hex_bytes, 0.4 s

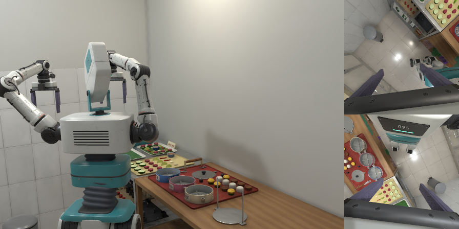R -349 242 1923, 0 100 0, -99 0 12, 128. L -726 283 1895, 0 100 0, 99 0 -12, 128. Base. Camera 1568, -1 17 99, 100 3 0

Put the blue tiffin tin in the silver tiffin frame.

80080080080080080000080080080080080080000086F800800
